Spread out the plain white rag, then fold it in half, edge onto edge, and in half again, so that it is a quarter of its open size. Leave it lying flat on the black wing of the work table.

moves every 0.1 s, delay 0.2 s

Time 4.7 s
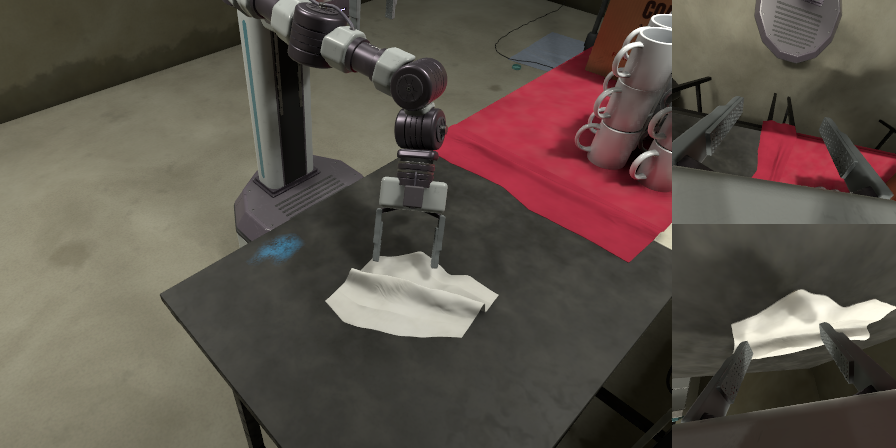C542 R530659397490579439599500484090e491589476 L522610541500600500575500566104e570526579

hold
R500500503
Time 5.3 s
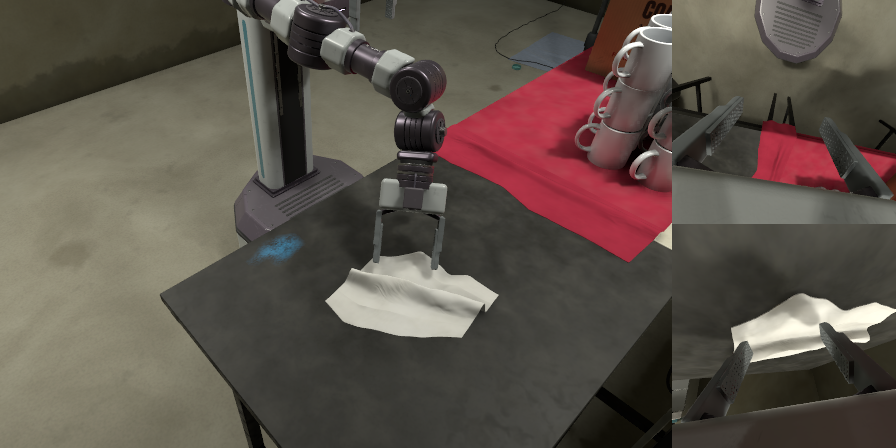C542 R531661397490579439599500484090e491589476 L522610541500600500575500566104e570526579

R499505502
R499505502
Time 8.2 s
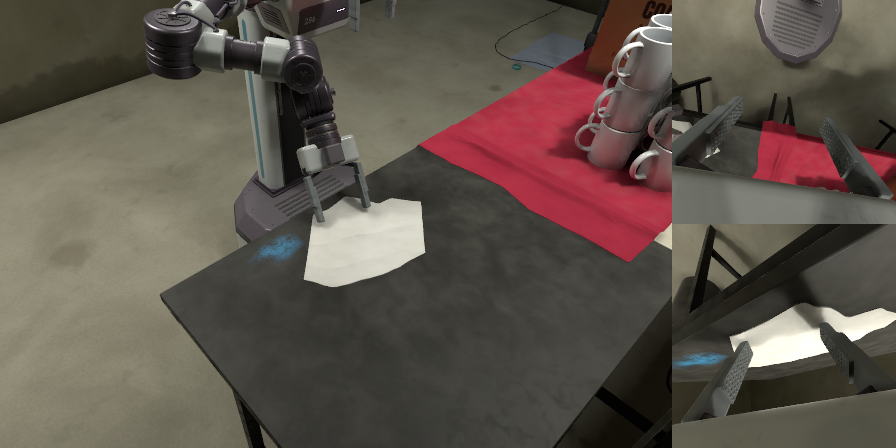C542 R504663434527578443590500543090e428589466 L522609541500600500575500566104e570526579

R508493500505503501490
R518486498509507502490
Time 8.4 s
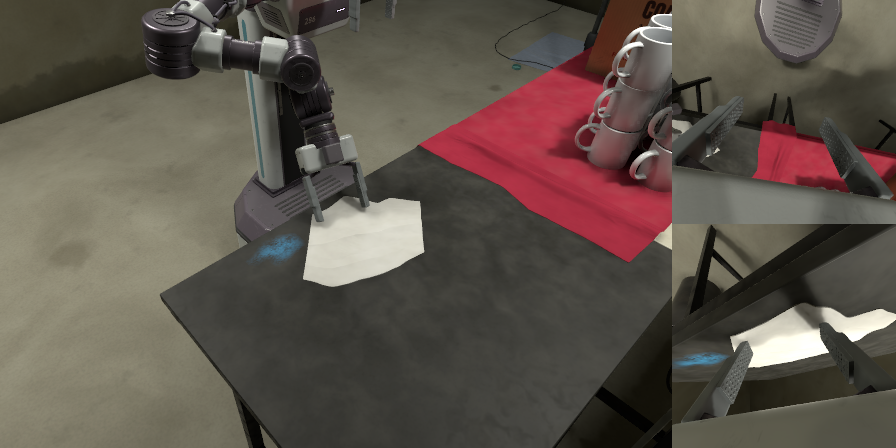C542 R504663434527578443590500543090e428589466 L522610541500600500575500566104e570526579

R527488496511510503477
R530496496512511503473e551489497
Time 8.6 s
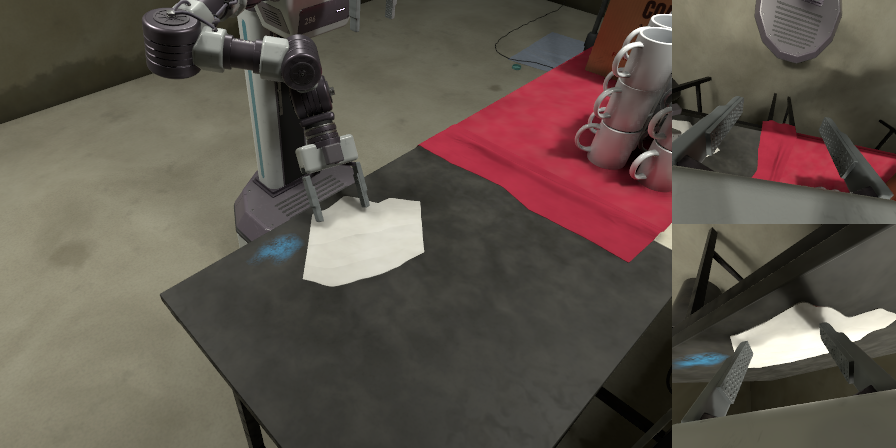C542 R505662434526580445591499542090e430588466 L522610541500600500575500566104e570526579

R530500496512512503500e553489500
R529501496512512503479e552486504
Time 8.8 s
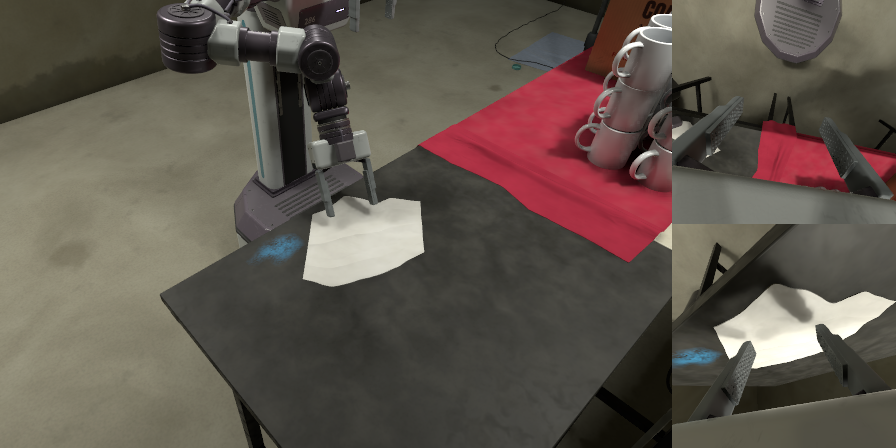C542 R511660432521584450594498535076e439585465 L522610540500600500575500566104e570526579

R530501497512512503500e553489508
R530500497512512503487
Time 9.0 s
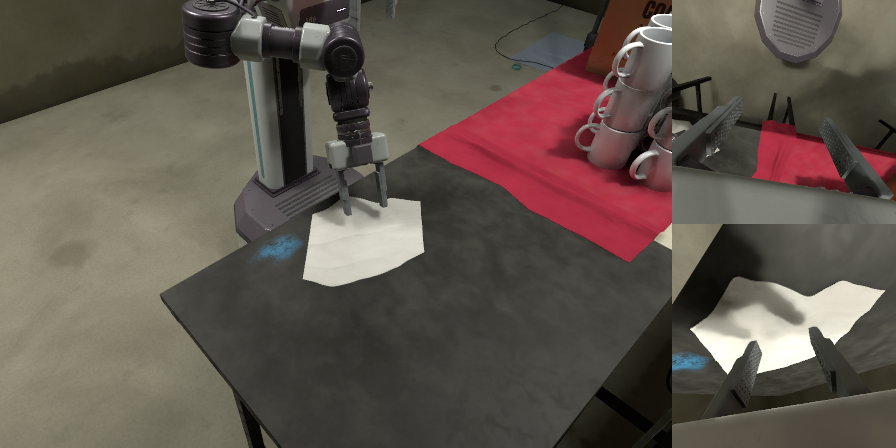C542 R517660431515589456596497527058e449582464 L523609541500600500575500566104e570525579

R530500497512511502500
R527502497512511502484
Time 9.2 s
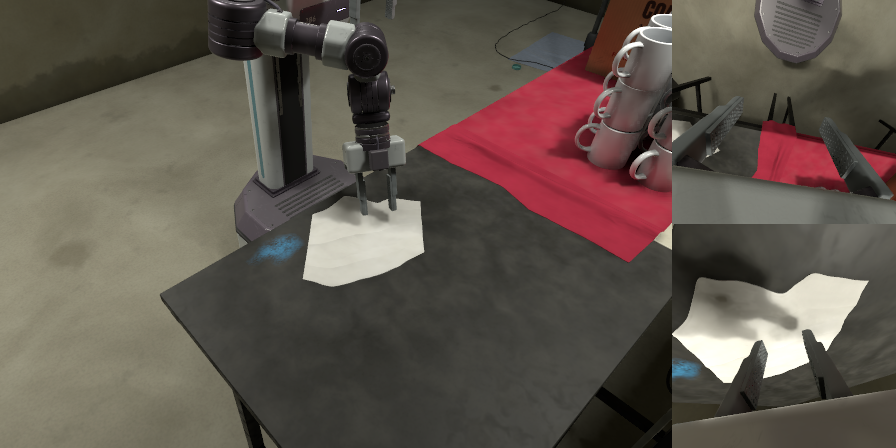C542 R523661430509593464598497518046e460580466 L522610541500600500575500566104e570526579

R520502498509509502500e554501521
R514500499506507502500e545500521
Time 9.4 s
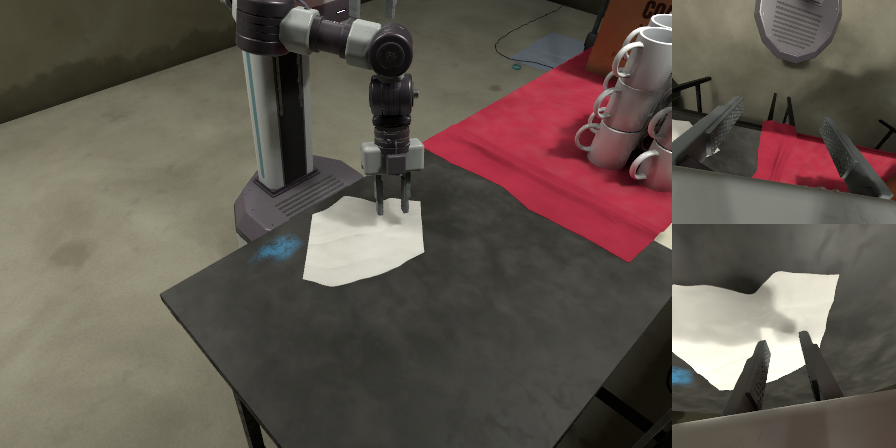C542 R530661429505596472600498510036e472580469 L522609541500600500575500566104e570526579

R511499499504505501500e540504521
R508503501505505501500e542510525
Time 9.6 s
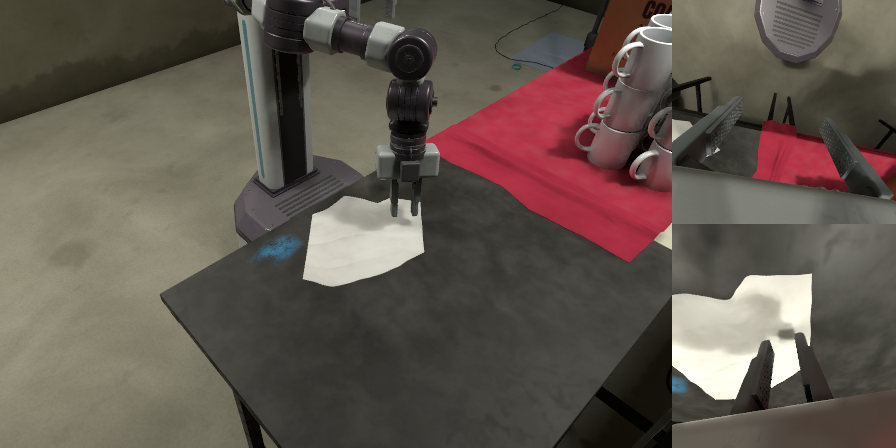C542 R535662429501598480600499503026e483580473 L522609540500600500575500566104e570526579

R508503500505505501500e547516531
R509497499e536515527
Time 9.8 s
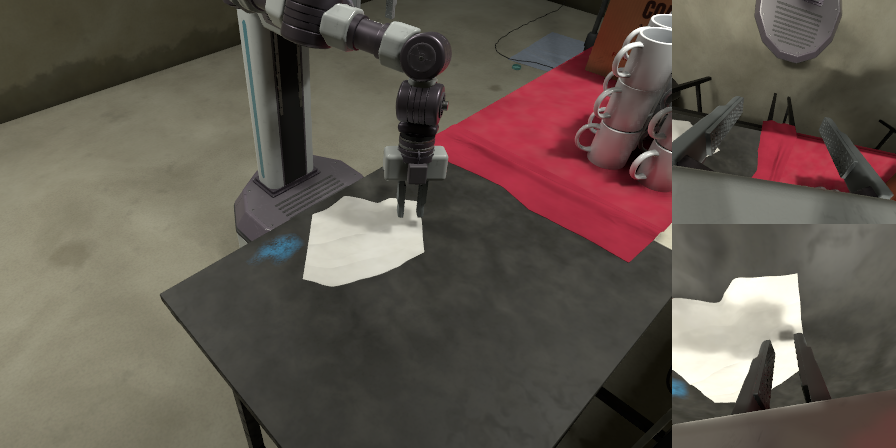C542 R537662428500599483600500499026e491580477 L522610541500600500575500566104e570526579

R507493501e519509514
Re505503503
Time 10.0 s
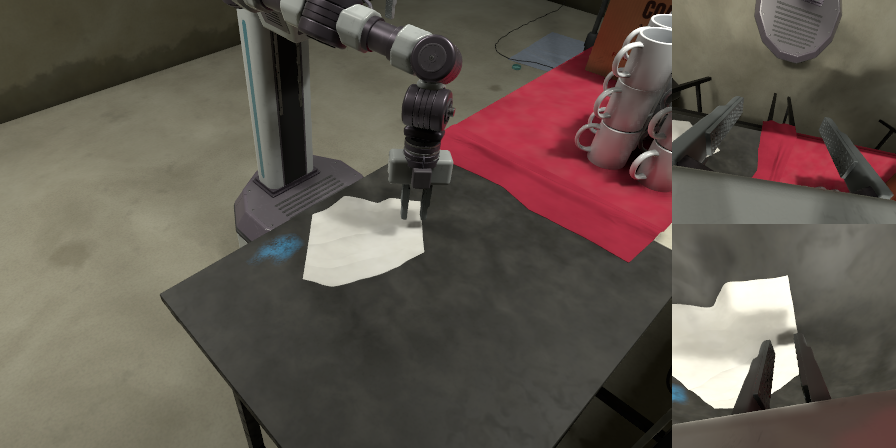C542 R538664428498599487600501495026e500583482 L522610541500600500575500566104e570526579

hold
hold
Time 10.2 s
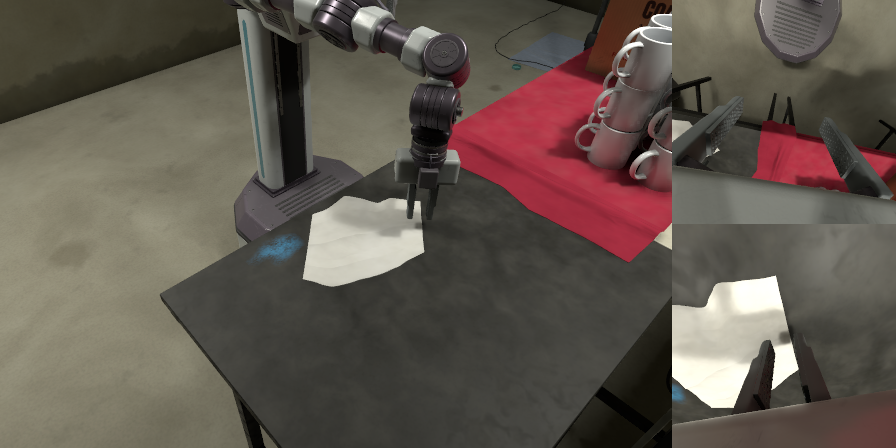C542 R541662428498599488600501495026e505584486 L523610541500600500575500566104e570526579

hold
R499507503498501499500
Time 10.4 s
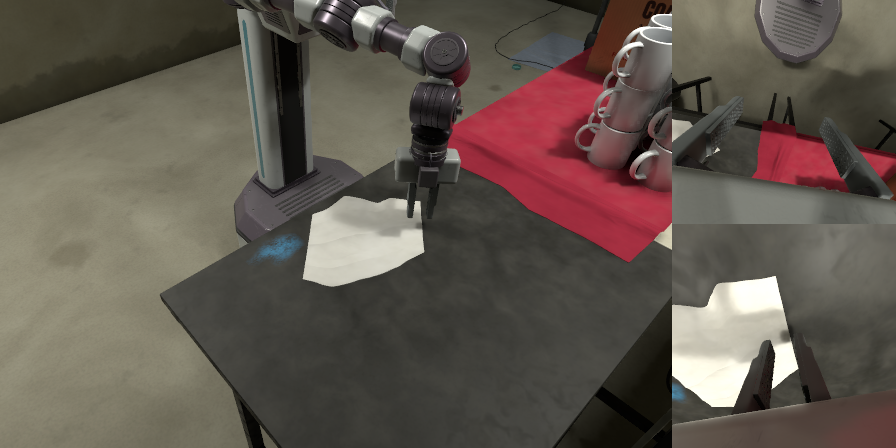C542 R541662428498599488600501494026e505584486 L522609541500600500575500566104e570526579

R499513505496502499500
R498512504
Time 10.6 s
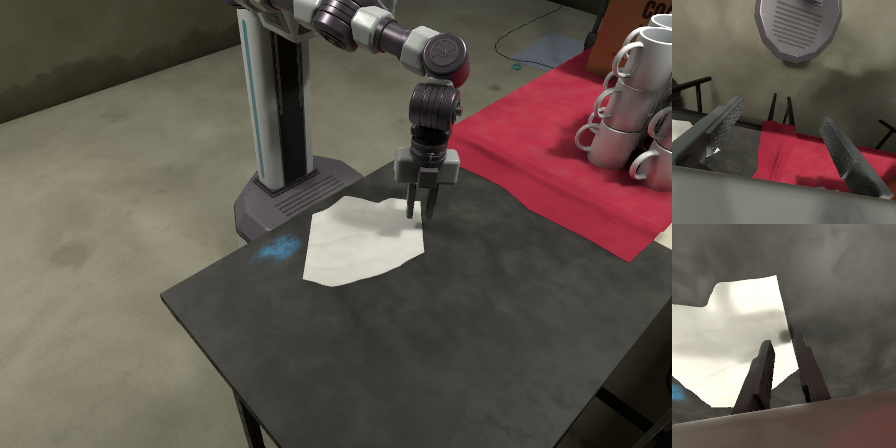C542 R541662427498599488600501494026e504584486 L522610541500600500575500566104e570526579

R499506503
R499504503
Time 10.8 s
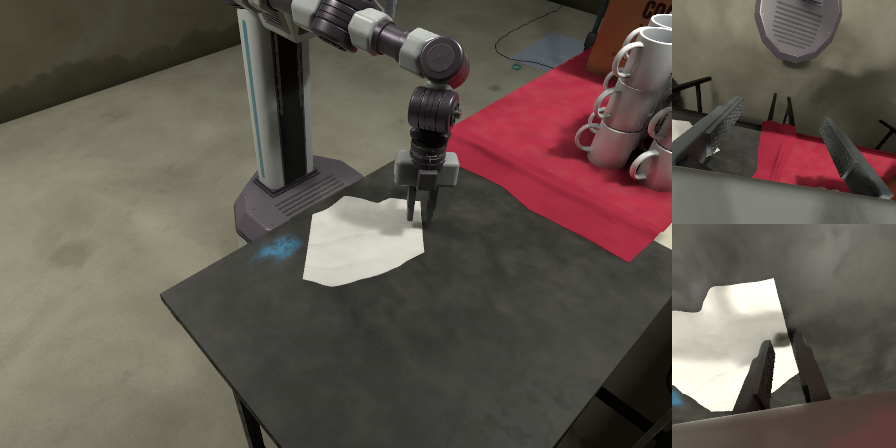C542 R541665428499599485600500493026e502585484 L523610541500600500575500566104e570526579

R499504504500500500491
R498504503
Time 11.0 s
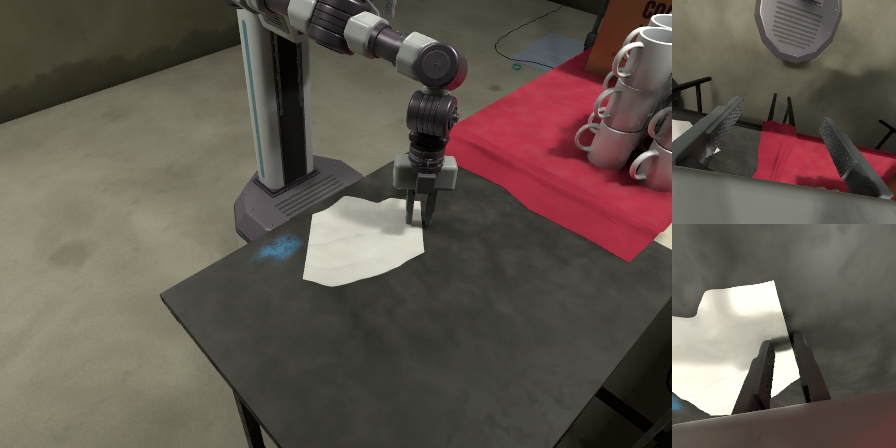C542 R541667428499599484600500493026e502586484 L522610540500600500575500566104e570526579

R498504503500500500483
hold
